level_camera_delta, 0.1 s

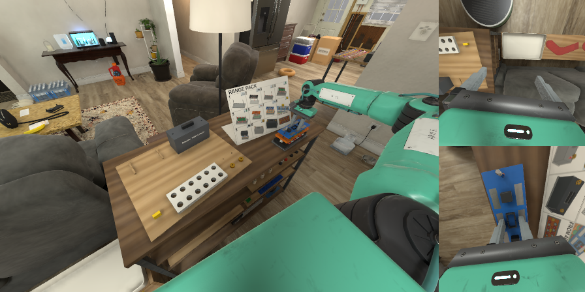R 415 501 655, -2 100 -2, -59 0 81, 31. L -472 234 68, 0 100 0, -89 0 -46, 110. Base. Head -28 45. Camera 601, 0 71 71, 100 0 0

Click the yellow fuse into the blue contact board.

R498480498500500499500 L500500500500500500500 B500500500 E501500
